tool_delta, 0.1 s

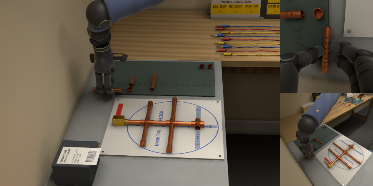R -158 881 1503, 4 98 19, -20 19 -96, 8, tips 0 -16 176, 15 15 178, -15 15 178. Base. Camera 913, -3 52 85, 100 5 0

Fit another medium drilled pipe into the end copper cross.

R504494479487498514492t500518492i500487495m500488495 B500500500
